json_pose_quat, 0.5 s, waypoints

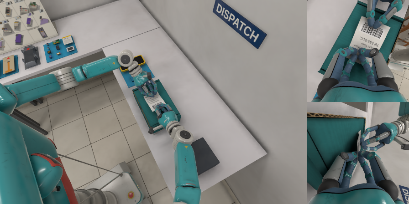R 558 96 97, 18 93 -31, 74 8 67, 0, tips 0 -6 123, 7 0 123, 0 7 122, -6 0 124. L 577 182 92, 17 -65 -74, -55 -68 47, 8, tips 0 11 123, 11 0 123, 0 -11 123, -11 0 123. Base. Camera 346 -222 792, 25 44 -86, 81 -58 -6
{"right": {"position": [0.558, 0.096, 0.097], "rotation": [0.175, -0.381, -0.714, -0.561], "gripper": 0.000, "thumb": [0.000, -0.006, 0.123], "index": [0.007, 0.000, 0.123], "middle": [0.000, 0.007, 0.122], "ring": [-0.006, 0.000, 0.124]}, "left": {"position": [0.577, 0.182, 0.092], "rotation": [0.312, 0.901, -0.246, 0.177], "gripper": 0.008, "thumb": [0.000, 0.011, 0.123], "index": [0.011, 0.000, 0.123], "middle": [0.000, -0.011, 0.123], "ring": [-0.011, 0.000, 0.123]}, "base": [0.000, 0.000, 0.000]}

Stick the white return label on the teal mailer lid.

{"right": {"position": [0.558, 0.097, 0.097], "thumb": [0.000, 0.004, 0.118], "index": [-0.006, 0.001, 0.115], "middle": [-0.001, -0.004, 0.116], "ring": [0.011, 0.000, 0.114]}, "left": {"position": [0.573, 0.161, 0.089], "rotation": [0.311, 0.900, -0.246, 0.178], "index": [0.011, 0.000, 0.124], "ring": [-0.010, 0.000, 0.124]}}
